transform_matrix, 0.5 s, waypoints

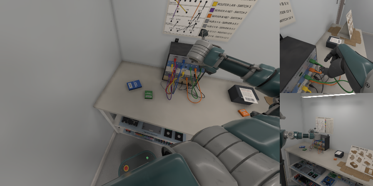R 402 -553 244, 41 -33 -85, -57 -82 5, 9, tips 15 29 125, 16 63 126, 6 43 74, -10 40 66, -21 39 59. Base. Camera 119 -33 631, 53 -21 -82, -37 -93 0
matrix: 0.717 -0.565 0.408 0.402 -0.462 -0.824 -0.329 -0.553 0.523 0.047 -0.851 0.244; gripper: 0.009; thumb: 0.015 0.029 0.125; index: 0.016 0.063 0.126; middle: 0.006 0.043 0.074; ring: -0.010 0.040 0.066; little: -0.021 0.039 0.059
base: 0.000 0.000 0.000

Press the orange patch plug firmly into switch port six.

matrix: 0.715 -0.568 0.408 0.402 -0.464 -0.822 -0.330 -0.553 0.523 0.047 -0.851 0.244; gripper: 0.000; thumb: 0.016 0.040 0.122; index: 0.017 0.055 0.123; middle: 0.006 0.043 0.071; ring: -0.010 0.040 0.064; little: -0.021 0.039 0.057
